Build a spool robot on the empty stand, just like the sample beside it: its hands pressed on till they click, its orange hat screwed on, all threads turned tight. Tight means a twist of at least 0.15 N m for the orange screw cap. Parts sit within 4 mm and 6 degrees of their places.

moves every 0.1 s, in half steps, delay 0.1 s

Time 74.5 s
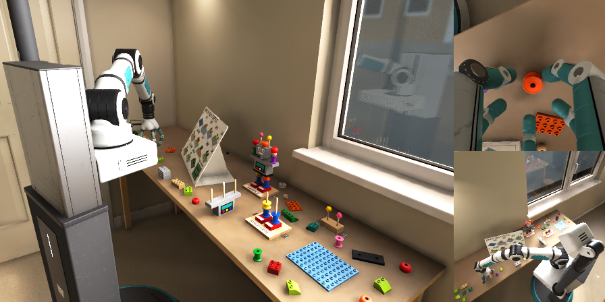C521 R397638646500600499566500575061t500462646i537488646m523531646r477531647l463488646e404522559

hold
R502498497
R504498498
hold
hold
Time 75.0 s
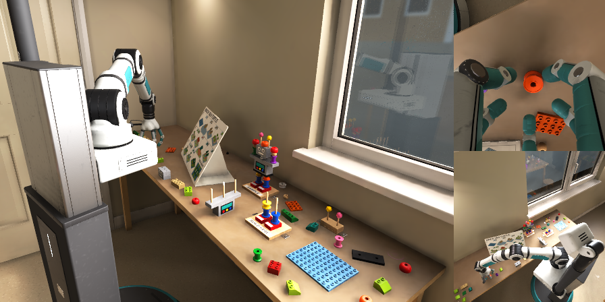C521 R397638646500600500566500575061t500462646i537488646m523531646r477531647l463488646e404522559

hold
R500504500t500502500i497501500m498497500r502497500l502501500
R501512503t500504500i496502500m497496500r503496500l504501500
R501520503i496502500r503496500
R501524503t500504500i496502500m497496500r503495500l504501500
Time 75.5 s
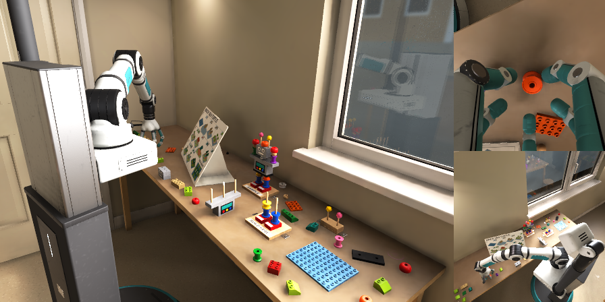C521 R397639646500600500566500575058t500463646i536488646m522530646r478530647l464488646e404523559

R501530503t500504500i495501500m497496500r503495500l504502500
R500534500t500504500m497496500r503495500
R499528497t500504500i495501500m497496500r503496499l504502500
R499520497t500504500i495501500m497496500r504496499l504501500
